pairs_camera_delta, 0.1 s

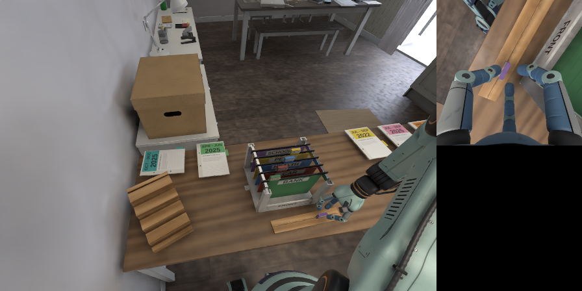R 426 255 735, -33 66 67, -22 -75 63, 32, tips 0 -24 147, 21 12 147, -21 13 146. Base. Camera 1538, 0 -64 -77

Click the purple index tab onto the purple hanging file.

position x=+0 y=+4 z=+6 rotation rx=+0.2 ry=+0.2 rz=-0.1 grip=-1 thumb thumb_x=+0 thumb_y=+0 thumb_z=+0 index index_x=+0 index_y=+0 index_z=+0 middle middle_x=+0 middle_y=+0 middle_z=+0
